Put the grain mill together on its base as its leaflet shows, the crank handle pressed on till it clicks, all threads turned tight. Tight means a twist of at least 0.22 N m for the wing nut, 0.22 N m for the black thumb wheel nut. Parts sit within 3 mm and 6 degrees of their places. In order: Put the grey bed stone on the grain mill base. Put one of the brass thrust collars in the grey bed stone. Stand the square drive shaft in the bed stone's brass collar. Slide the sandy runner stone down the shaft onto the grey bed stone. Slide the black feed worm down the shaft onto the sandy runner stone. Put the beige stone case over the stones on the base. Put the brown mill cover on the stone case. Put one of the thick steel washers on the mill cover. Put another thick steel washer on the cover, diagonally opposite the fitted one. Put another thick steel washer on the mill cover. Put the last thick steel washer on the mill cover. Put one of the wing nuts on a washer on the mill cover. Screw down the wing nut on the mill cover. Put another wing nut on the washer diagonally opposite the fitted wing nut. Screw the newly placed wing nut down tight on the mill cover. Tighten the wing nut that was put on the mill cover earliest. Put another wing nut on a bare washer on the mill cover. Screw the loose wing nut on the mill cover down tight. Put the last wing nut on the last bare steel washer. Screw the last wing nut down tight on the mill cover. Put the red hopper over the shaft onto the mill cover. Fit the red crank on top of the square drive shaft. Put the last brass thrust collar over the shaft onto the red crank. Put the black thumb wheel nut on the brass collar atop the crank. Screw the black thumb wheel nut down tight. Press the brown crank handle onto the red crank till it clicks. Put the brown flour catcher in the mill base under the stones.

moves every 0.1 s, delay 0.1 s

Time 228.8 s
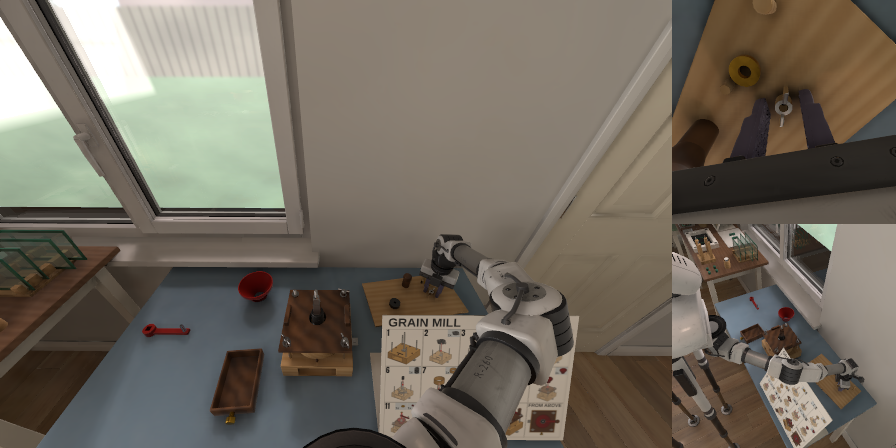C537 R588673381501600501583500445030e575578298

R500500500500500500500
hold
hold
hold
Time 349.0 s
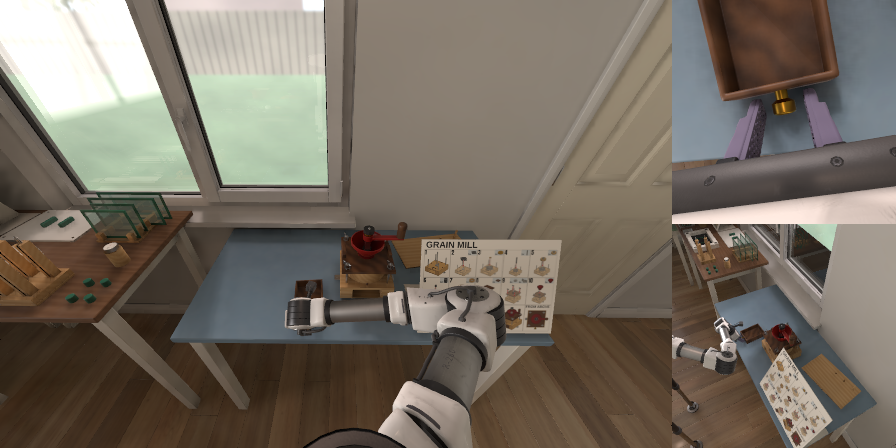C537 R478675352496590544600501508038e564594308

hold
hold
R500500500501500500462
hold
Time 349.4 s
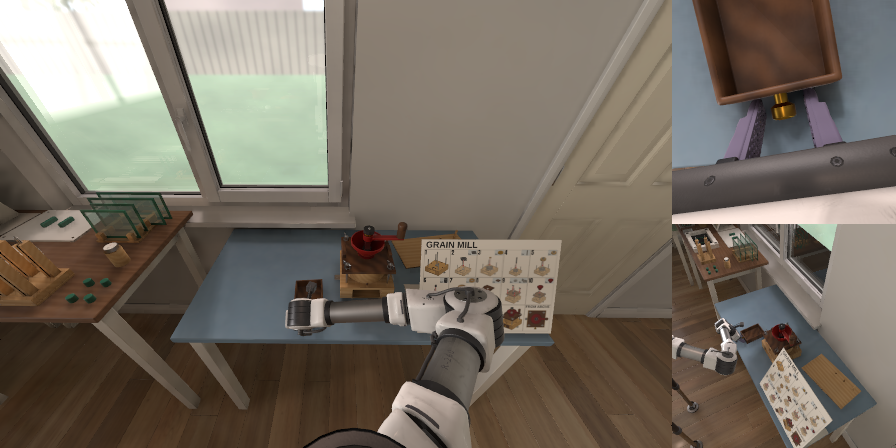C537 R478676352496589545600501508038e564594308

hold
hold
hold
hold
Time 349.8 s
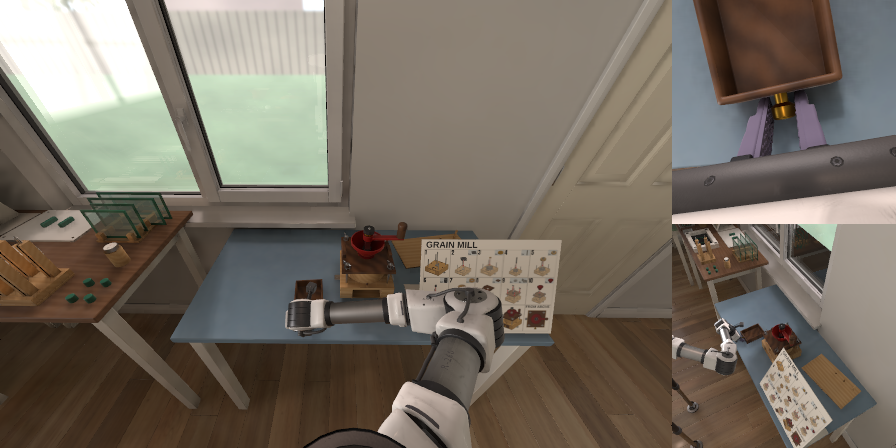C537 R478676352496589545600501508021e564594308

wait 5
R500499500
hold
hold
hold
R500491501
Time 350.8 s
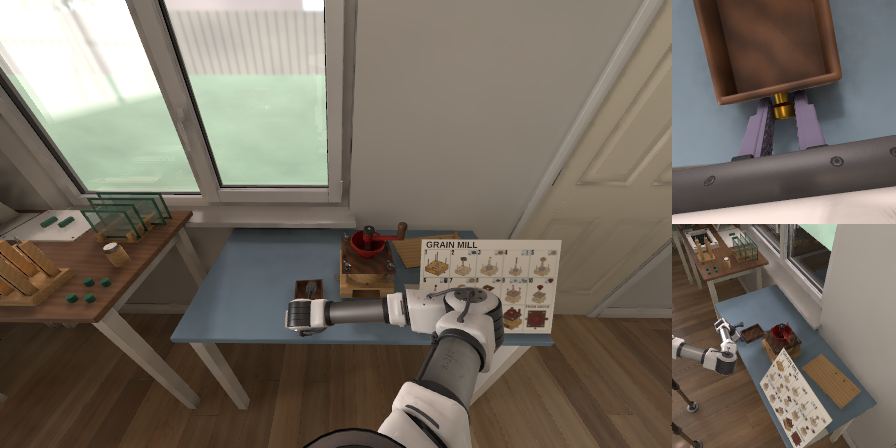C537 R478676352496589545600501508021e564594308

R500480500
R503466497500500500500
R507458493499500500500
R516458485
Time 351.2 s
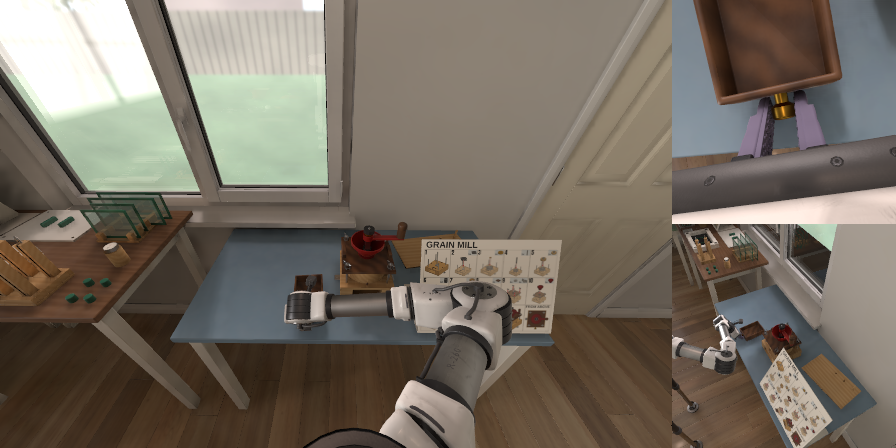C537 R480664351496590544600501508021e567587306

R524466476498500499500
R532480469497501499500
R536491465496501500500
R538498463496500500500
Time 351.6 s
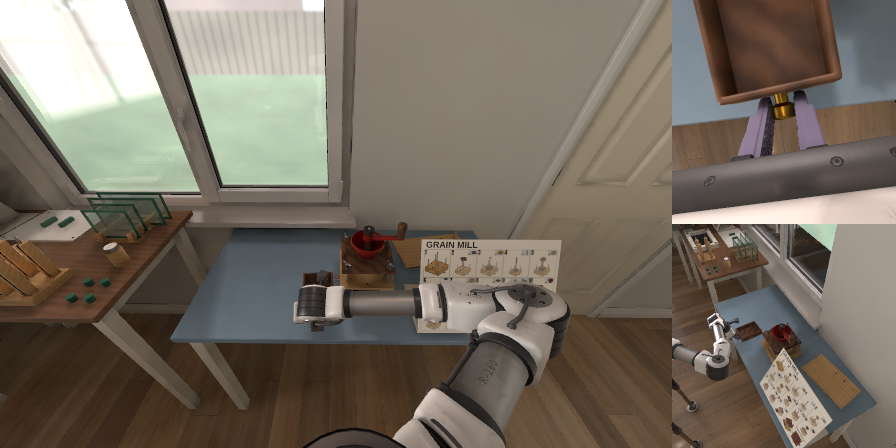C537 R492654339497591540600501507021e579579293

R539500464497500500500e528482450
R539504474497501500500
R526504487
R510502497
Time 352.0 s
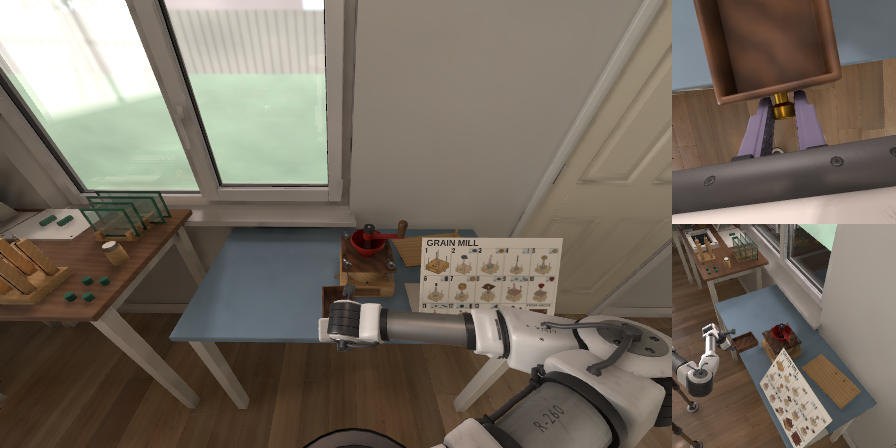C537 R506653328497593537600501506021e588571275

R501501500499500499500
hold
hold
R509503502
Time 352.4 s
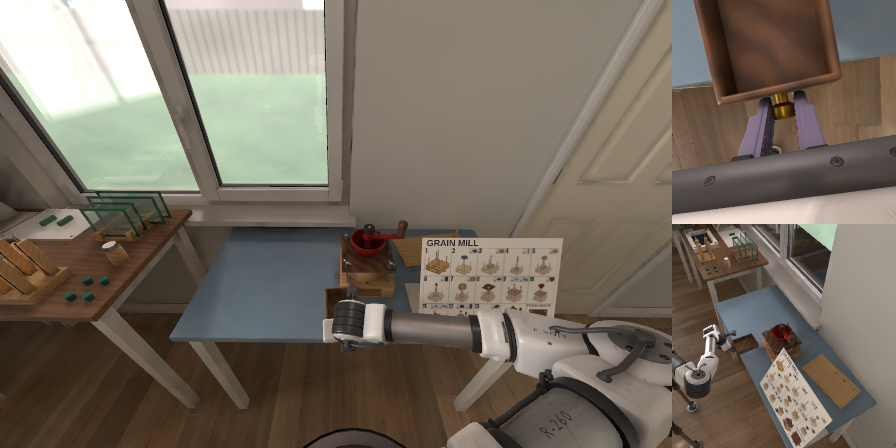C537 R507653328497593535600500506021e588571276

R519508505
R529513507499500501500
R536516508
R540518509499501500500
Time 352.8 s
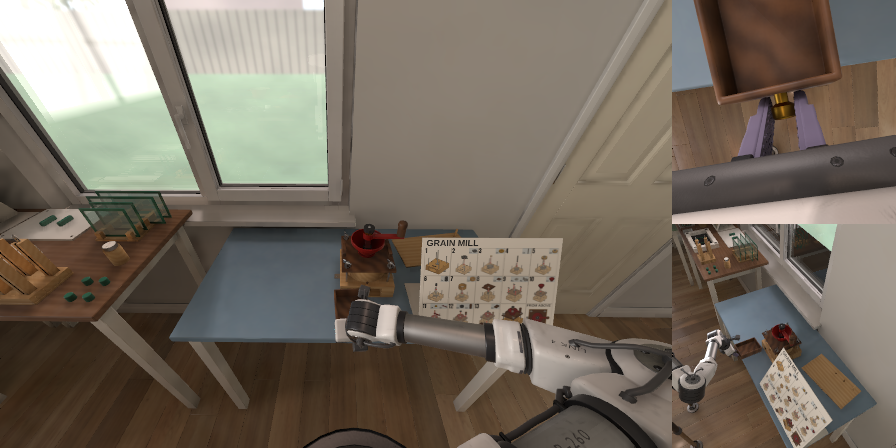C537 R517658331496594534600501506021e591571267

R538518509499501500500
R526517508499500500500e501499493
R514516506e500503500
R505510504e499505503
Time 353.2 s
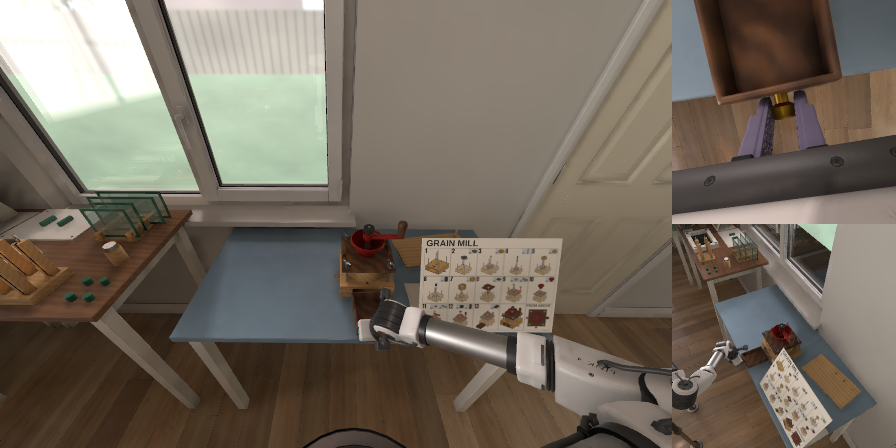C537 R529666334497594533600502506021e593571262

Re500503500
hold
hold
hold
R500500501500501500500
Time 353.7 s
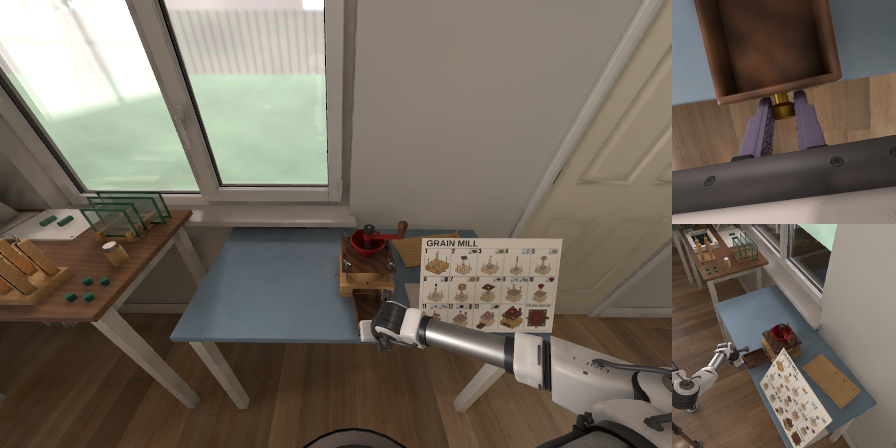C537 R529667334497594533600501506021e593572262

R500500503499501500500
R499500505
R500499506
R500499505
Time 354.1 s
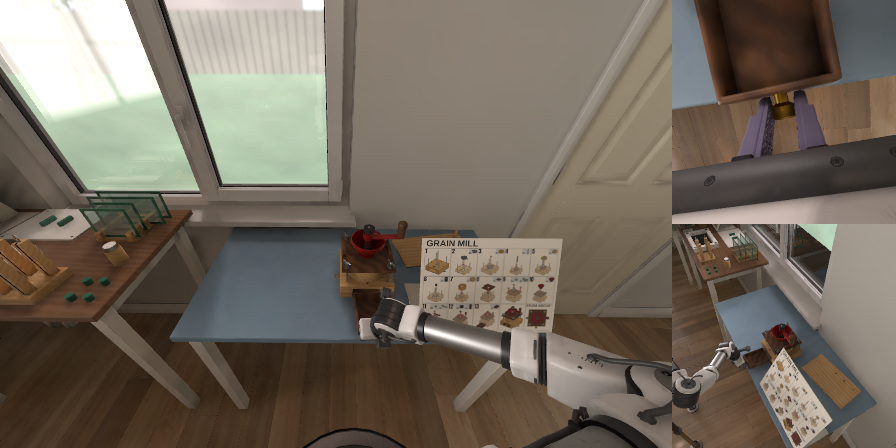C537 R529667336497595532600501505021e592572264

R500499504
R500500503
R500499503
R501497502
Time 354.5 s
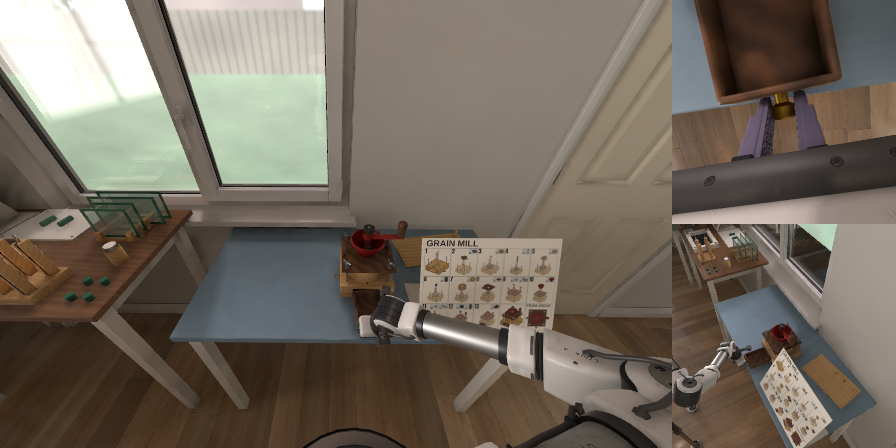C537 R529667338497595532600502505021e592572265

R503496501
R503498500502500500500
R502500501503500500500
R500502501504500500500
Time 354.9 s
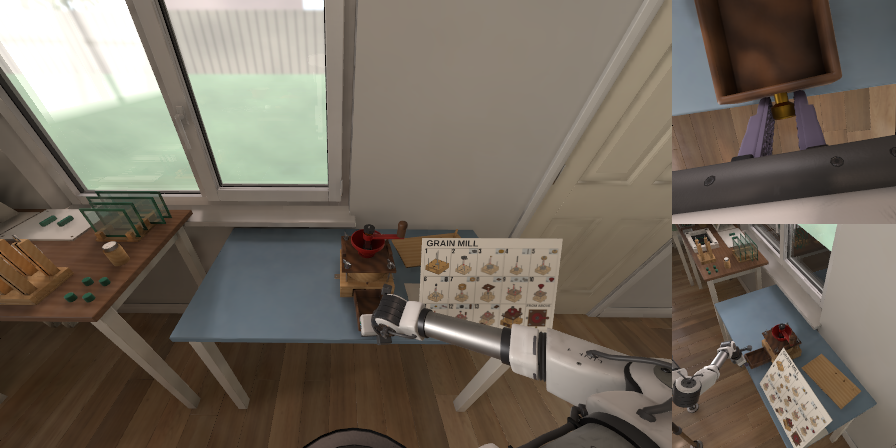C537 R530667338497594533600502505021e592572264

R500503502504500500500
R500505502505500500500
R500505503505500500500
R499504503504500500500
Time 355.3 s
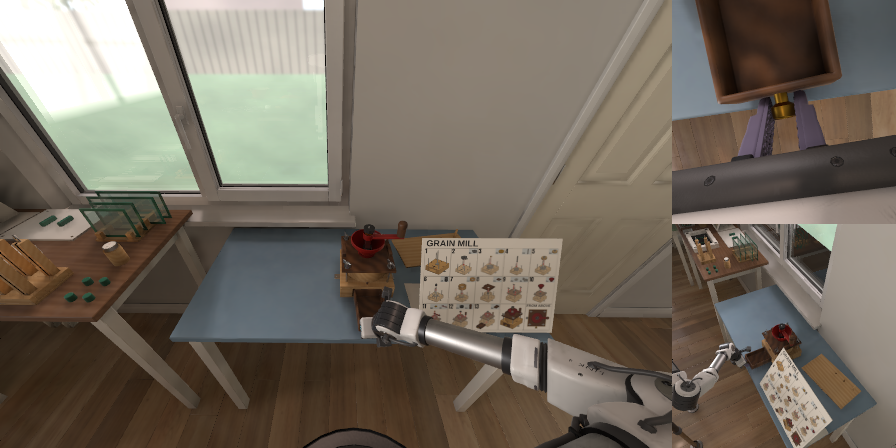C537 R530668339497592539600501505021e593576262

R499504504503501500500
R499504505
R499502503502500500500
R500501501501500500500
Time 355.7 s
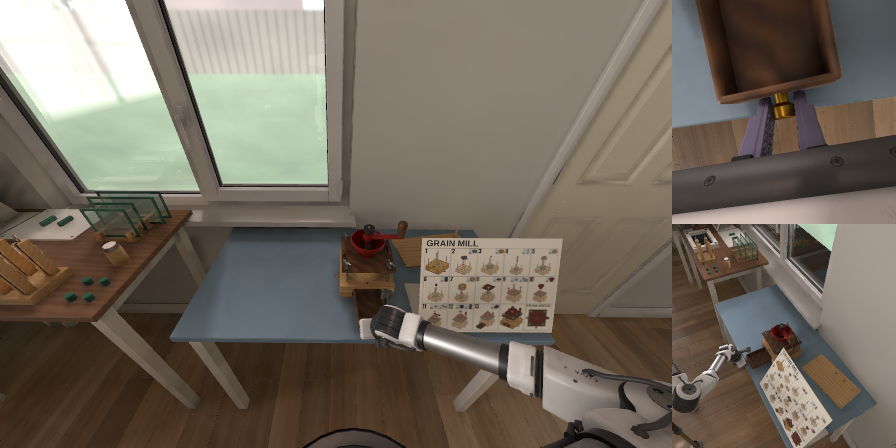C537 R530670340497591542600501505021e593579262

R500500500
hold
hold
R498502506501501500500
R496504513503503500500
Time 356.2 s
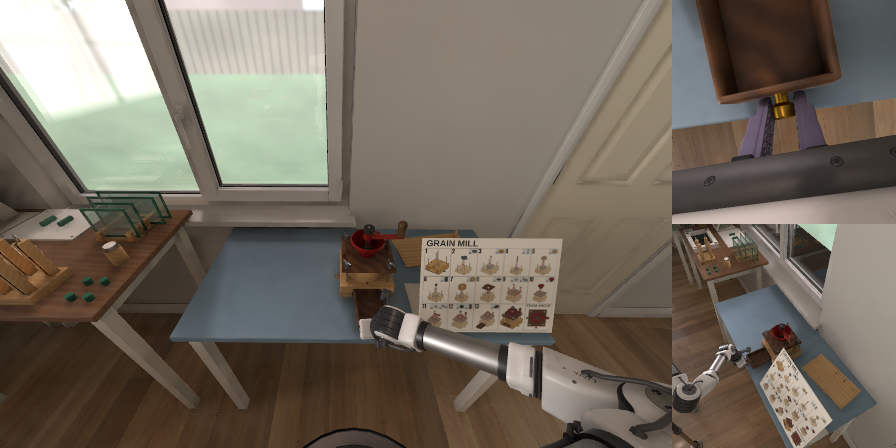C537 R530670341497591542600501505021e593580262

R495506522504504500500
R495505528504503500500
R497503533502502500500
R499501536e491502527
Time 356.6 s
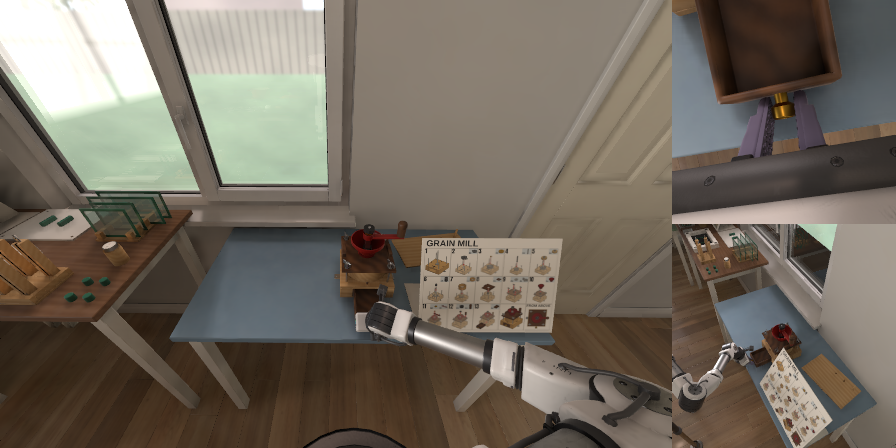C537 R528672351499589546600501500021e590586269

R501500538e490498528
R501500537e489498527
R500499533
R500499526
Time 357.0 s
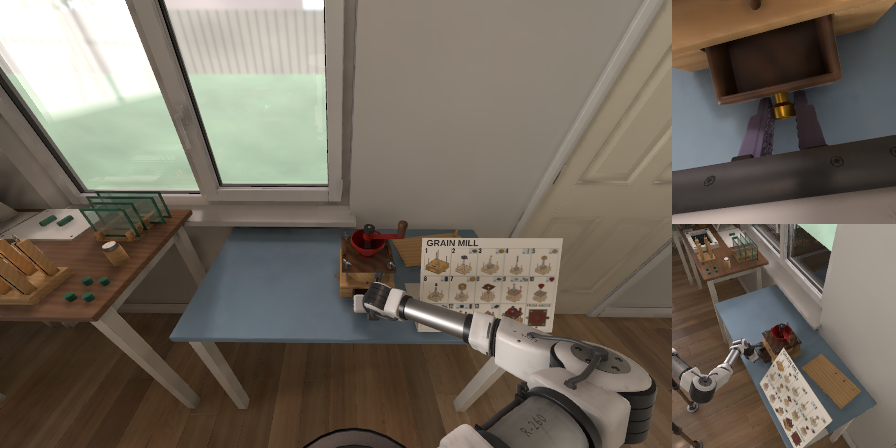C537 R528672366499589546600501500021e586585281

R500499519
R501499514
R500499508
hold
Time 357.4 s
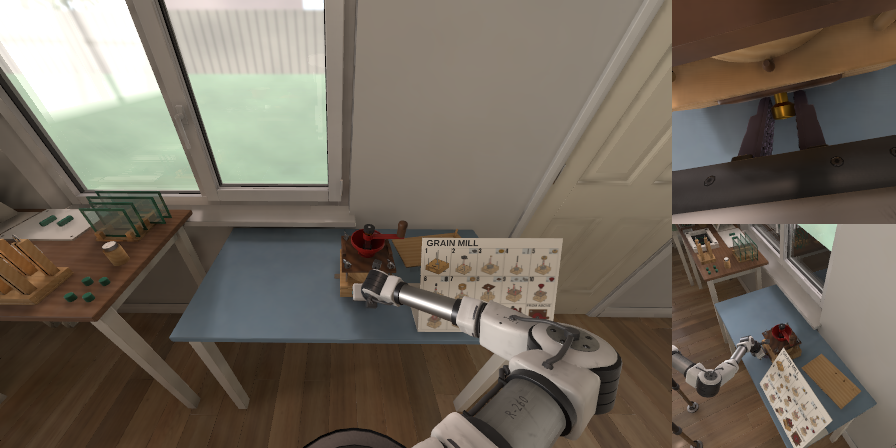C537 R528672374499589547600501500021e584586285

hold
R500500501501500500517
hold
hold
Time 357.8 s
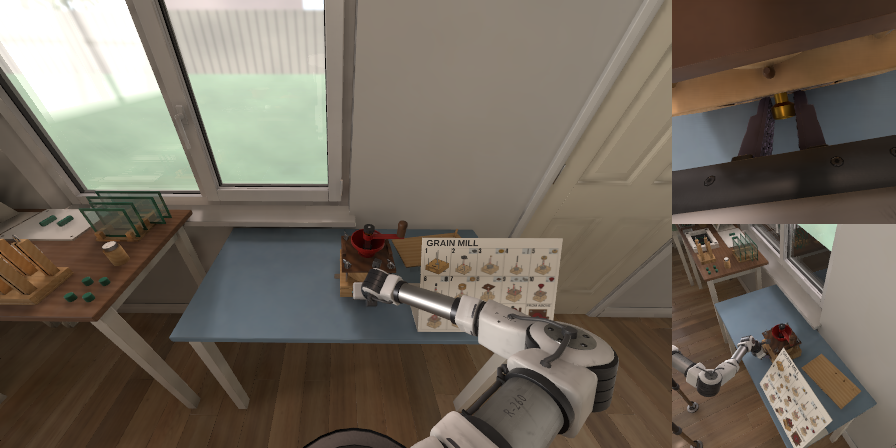C537 R528672374499588547600501500021e584586285

R500499501500500500500
hold
hold
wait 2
R500495495500500500522
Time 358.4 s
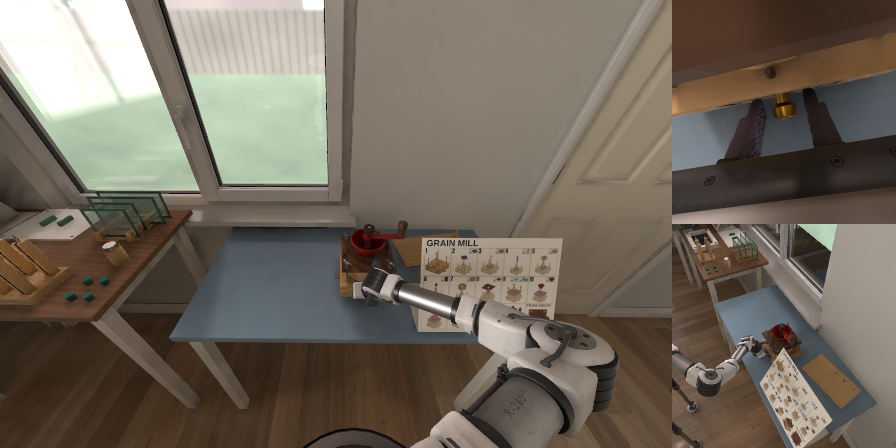C537 R528672374499589547600501500038e584586285

R500489489
R500480482
R500472478
R500466474e510475480
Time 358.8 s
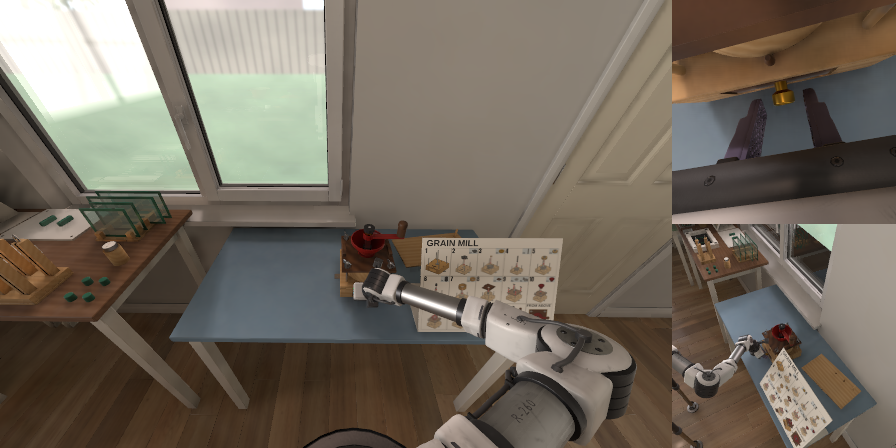C537 R528666369499588547600501500050e587581279

R500464473
R500466475500500500500
R499470477e505475481
R499477483
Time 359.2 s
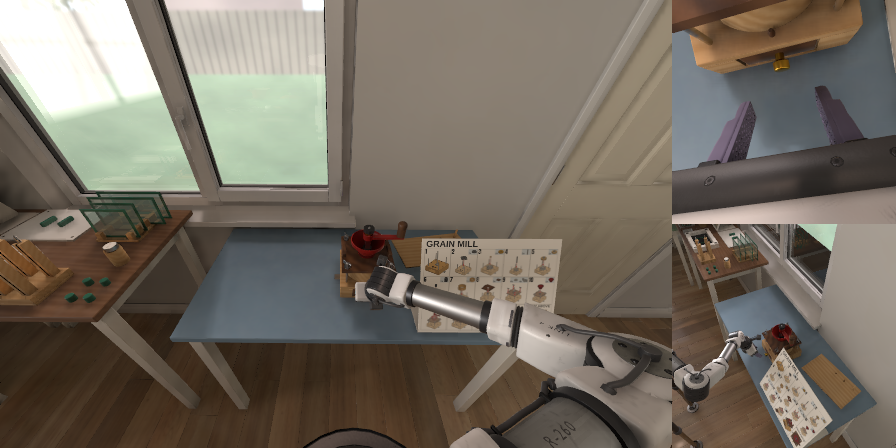C537 R528652358499588547600501500060e590570270

R500485488
R500493494
hold
hold
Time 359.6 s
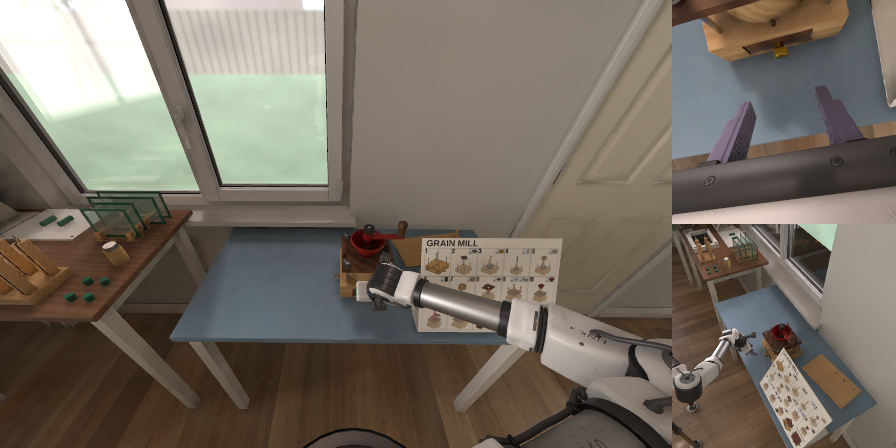C537 R528646354499589546600501500060e591566267

R500500501
hold
hold
hold
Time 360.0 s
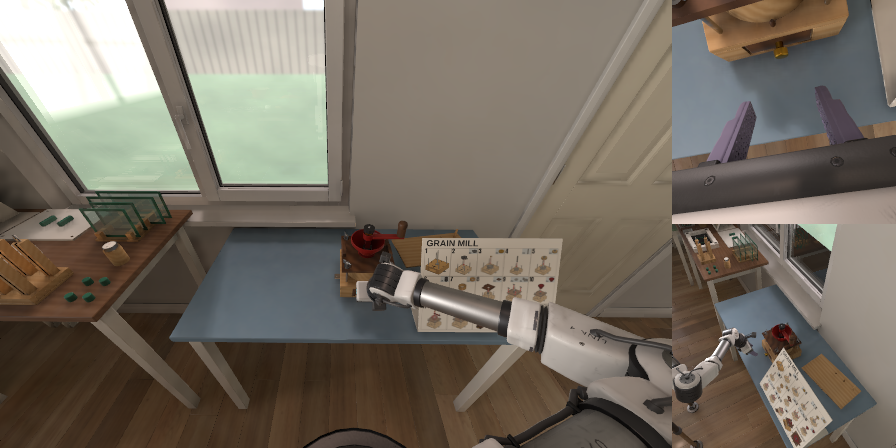C537 R528646354499589546600501500060e591566268

hold
hold
hold
hold
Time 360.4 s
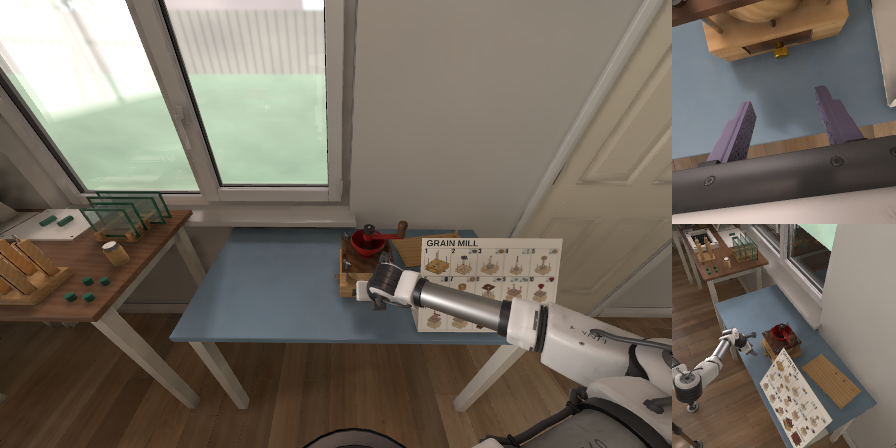C537 R528646354499589546600501500060e591566268

hold
hold
hold
hold
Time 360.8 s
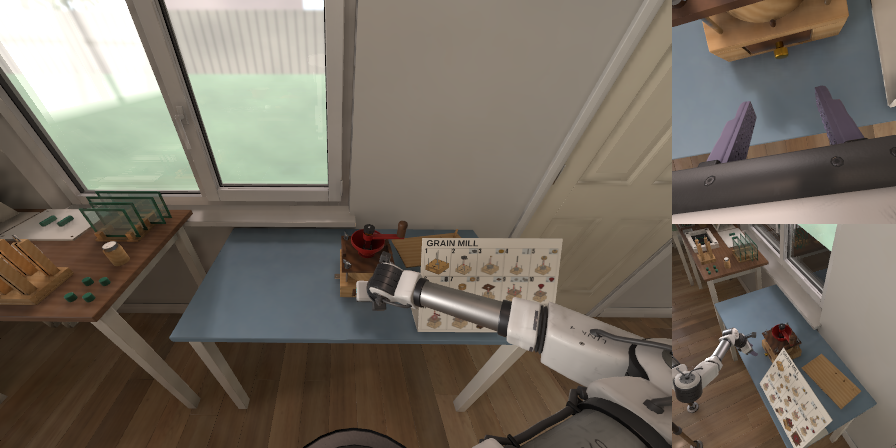C537 R528646354499589546600501500060e591566268

done
